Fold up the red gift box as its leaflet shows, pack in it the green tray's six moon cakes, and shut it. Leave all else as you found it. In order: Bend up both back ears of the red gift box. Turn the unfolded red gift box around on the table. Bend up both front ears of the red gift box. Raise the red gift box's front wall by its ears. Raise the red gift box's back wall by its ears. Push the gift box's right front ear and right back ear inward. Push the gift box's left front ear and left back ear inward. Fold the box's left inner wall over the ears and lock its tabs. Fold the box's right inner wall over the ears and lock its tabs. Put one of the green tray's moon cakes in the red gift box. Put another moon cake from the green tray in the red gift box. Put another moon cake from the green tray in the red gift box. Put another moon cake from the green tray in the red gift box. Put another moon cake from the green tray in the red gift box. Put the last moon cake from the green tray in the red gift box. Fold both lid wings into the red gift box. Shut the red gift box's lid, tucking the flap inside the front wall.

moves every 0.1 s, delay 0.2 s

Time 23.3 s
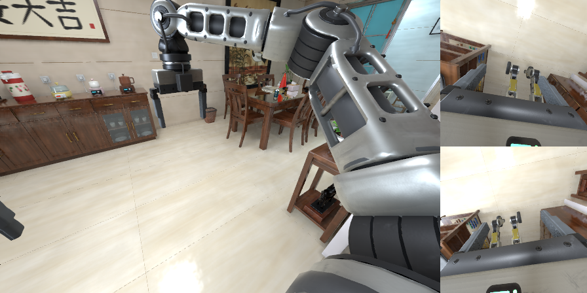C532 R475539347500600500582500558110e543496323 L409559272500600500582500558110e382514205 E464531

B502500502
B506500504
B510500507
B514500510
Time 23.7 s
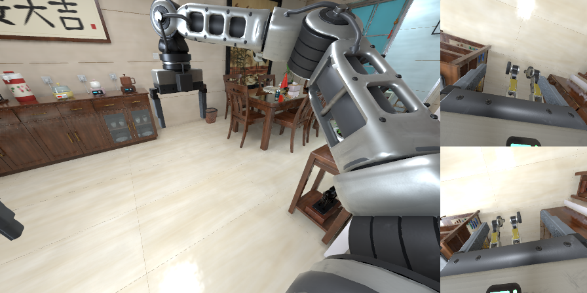C532 R475539347500600500582500558110e542496324 L408558272500600500582500558110e381514206 E464531

B518501513
B523501517
B527500520
B530500522
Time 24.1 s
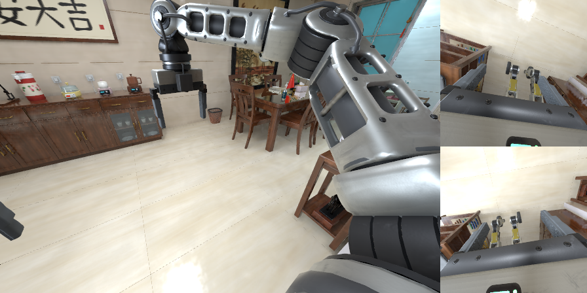C532 R475539347500600500582500558110e543496323 L408558272500600500582500558110e382514206 E464531

L500500500 B533501524
B537501527
B541501530
R499501500 B544501533
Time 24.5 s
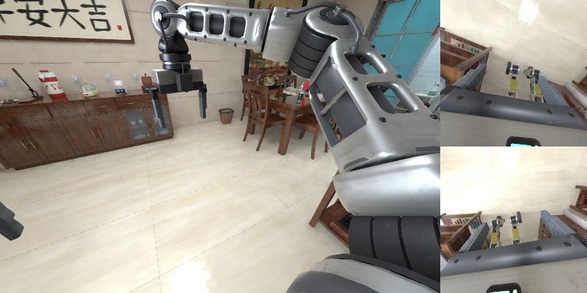C532 R475539347500600500582500558110e544496322 L408558272500600500582500558110e382514206 E464531

B547502535
B550502538
B553502540
B556502542
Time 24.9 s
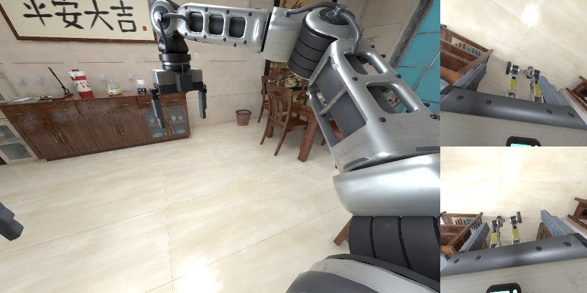C532 R475539347500600500582500558110e545496321 L408558272500600500582500558110e383514205 E464531

B559502543
B561503545
B564503547
R499500500 B566503549
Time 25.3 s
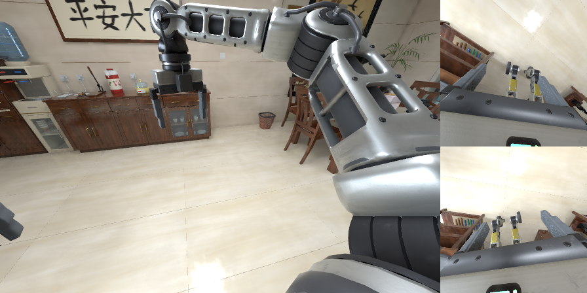C532 R475539347500600500582500558110e546496321 L408558272500600500582500558110e383514205 E464531

B567503550
L500500499 B569503552
B571503553
B572504553
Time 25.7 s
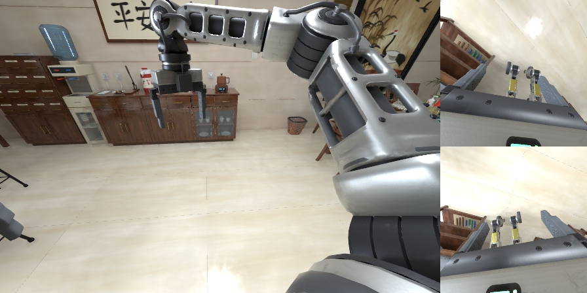C532 R474539347500600500582500558110e546496320 L408558272500600500582500558110e383514205 E464531

B573504554
B574504555
B574504555
B574504555
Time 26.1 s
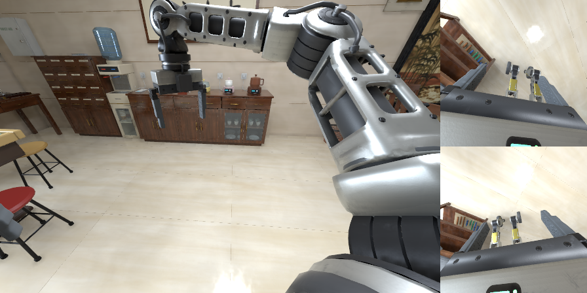C532 R474539347500600500582500558110e546496320 L408558272500600500582500558110e383514205 E464531

B575504556
B575504556
B575503556
B574503555
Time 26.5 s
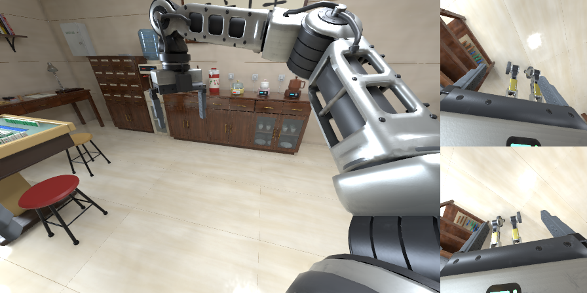C532 R474539347500600500582500558110e546496320 L408558272500600500582500558110e383514205 E464531

B573504554
B572504554
B571504553
B570503552
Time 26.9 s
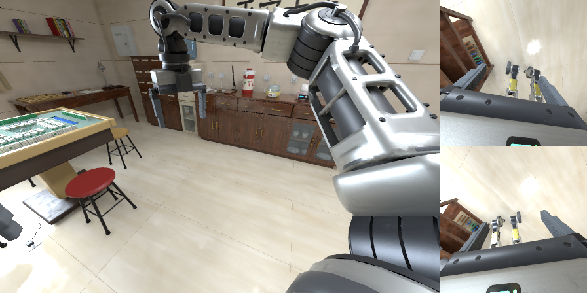C532 R474539347500600500582500558110e546496320 L408558272500600500582500558110e383514205 E464531

B568503551
B567503550
B565503548
B562502546
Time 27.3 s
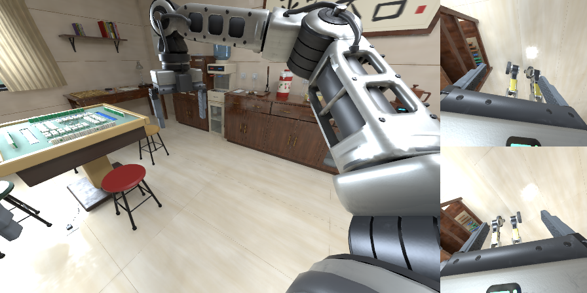C532 R474539347500600500582500558110e546496320 L408558272500600500582500558110e383514205 E464531

L500500500 B559502544
B557502543
B555502541
B552502538
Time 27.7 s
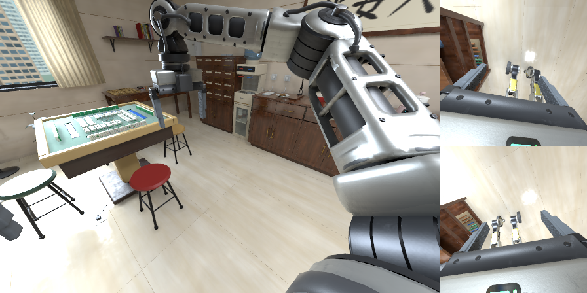C532 R474539347500600500582500558110e545496321 L408558272500600500582500558110e383514205 E464531

B549502536
B546502534
L500500500 B542501532
B538501529
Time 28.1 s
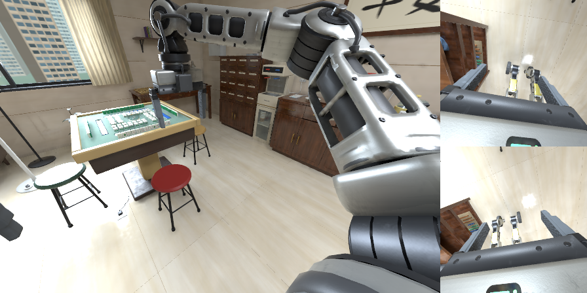C532 R474539347500600500582500558110e545496322 L408558272500600500582500558110e383514205 E464531

B535501526
B532500523
B528500520
R501500500 B524500518
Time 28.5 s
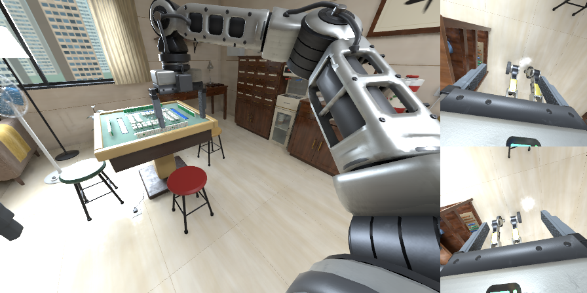C532 R474539347500600500582500558110e544496322 L408559272500600500582500558110e382514205 E464531

R502499500 L501500500 B520501515
B515500512
B511500509
B508500506
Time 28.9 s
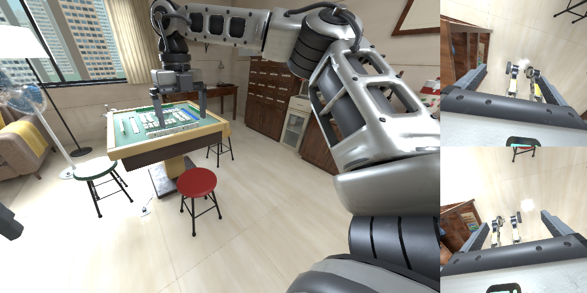C532 R475539347500600500582500558110e543496323 L409559272500600500582500558110e382514206 E464531

R500500499
hold
hold
hold
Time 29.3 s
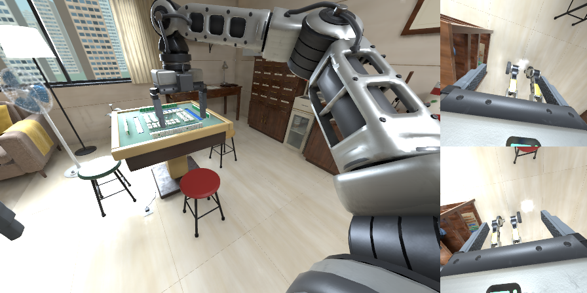C532 R475539347500600500582500558110e542496324 L409559272500600500582500558110e382514206 E464531

hold
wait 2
E503500
E519501
E546503
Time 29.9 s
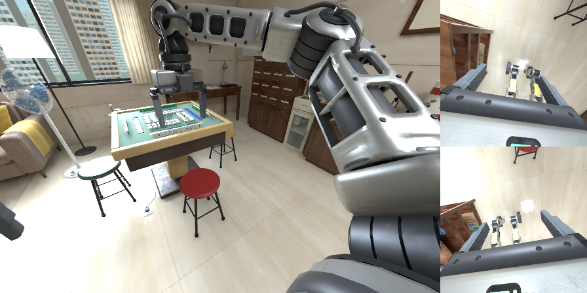C532 R475539347500600500582500558110e542496324 L409559272500600500582500558110e381514206 E464531

E579504
E609506
E633507
E648508
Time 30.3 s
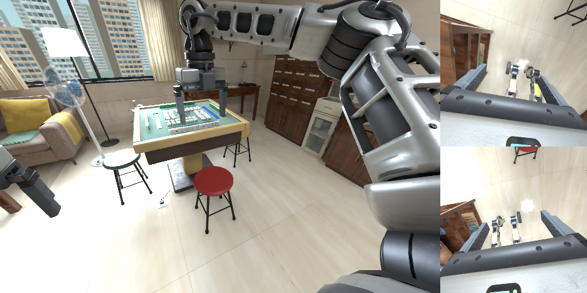C532 R494539350500600500590500544110e557496316 L417558286500600500590500544110e380514225 E474532

E653508
E647508
E631507
E607505
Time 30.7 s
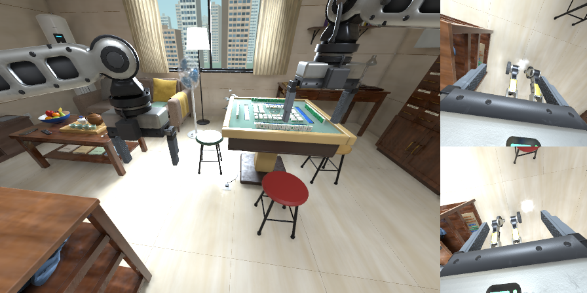C534 R566538330500600500599500484110e598495267 L466558323500600500599500484110e400513294 E509534

E574503
hold
hold
hold
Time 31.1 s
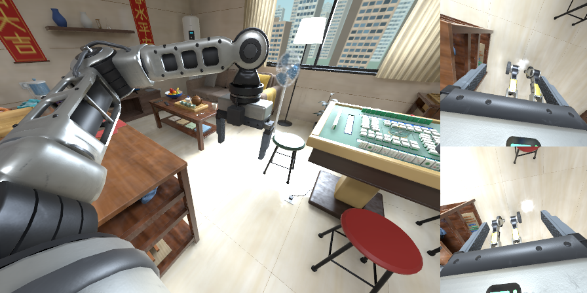C536 R607537285500600500579500438110e605494214 L517557327500600500579500438110e446513334 E538535

hold
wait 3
B501500500
B508500500
B518500500
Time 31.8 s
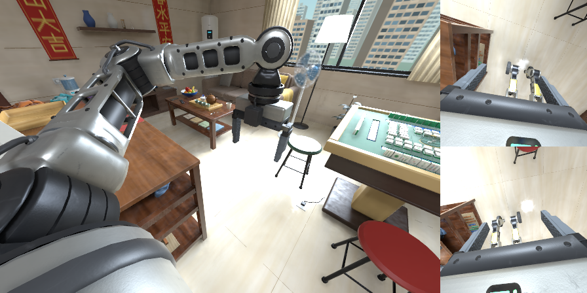C536 R611537279500600500575500434110e604494208 L523557326500600500575500434110e452513337 E541535

B530500500
B540500500
B548500500
B554500501
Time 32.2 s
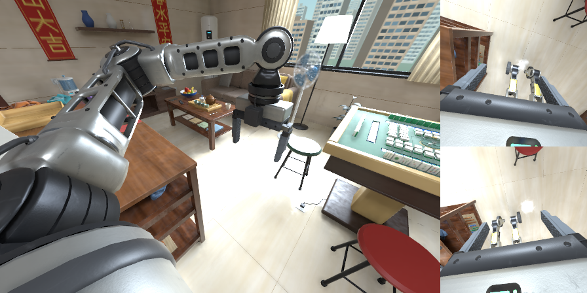C536 R611537279500600500575500434110e604494208 L523557326500600500575500434110e452513338 E541535

B560500501
B564500500
B566500500
B566500500
